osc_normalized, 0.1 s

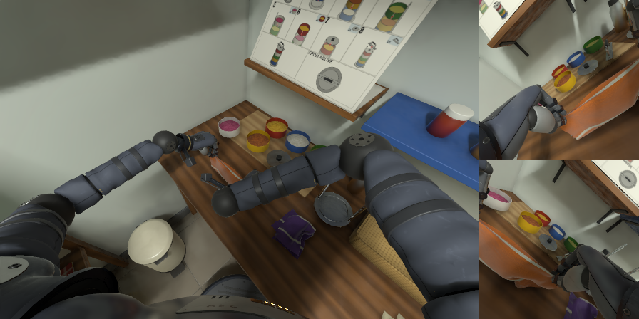R 457 3 115, 23 -14 -96, 82 -50 27, 0, tips 15 39 125, 22 51 126, 4 50 125, -12 47 122, -27 49 109. L 591 181 113, 20 -18 -96, -72 64 -27, 0, tips 15 -38 125, 22 -52 126, 4 -52 126, -13 -47 122, -28 -49 109. Base. Head 8 52. Camera 125 11 696, 61 9 -79, 14 -99 0

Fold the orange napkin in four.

[-0.031, 0.020, -0.036, 0.001, -0.007, 0.007, 1.00, 0.000, 0.000, 0.000, 0.000, 0.000, 0.000, 0.000, 0.000, 0.000, 0.000, 0.000, 0.000, 0.000, 0.000, 0.000, -0.034, 0.022, -0.036, -0.008, -0.001, 0.006, 1.00, 0.000, 0.000, 0.000, 0.000, 0.000, 0.000, 0.000, 0.000, 0.000, 0.000, 0.000, 0.000, 0.000, 0.000, 0.000, 0.000, 0.000, 0.000, 0.000, 0.000]
